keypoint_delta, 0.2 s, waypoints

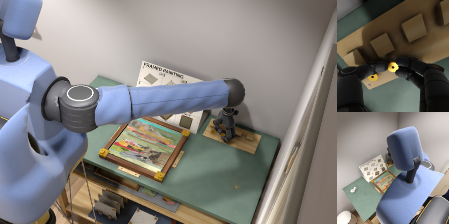R 379 1562 1428, 0 100 -1, 56 -1 -83, 15, tips 0 -22 158, 15 15 159, -15 16 160. Base. Camera 1571, 3 70 72, 100 -5 0

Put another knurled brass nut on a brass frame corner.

R500500500502500497497500504t500502500i500499500m500499499 B500500500
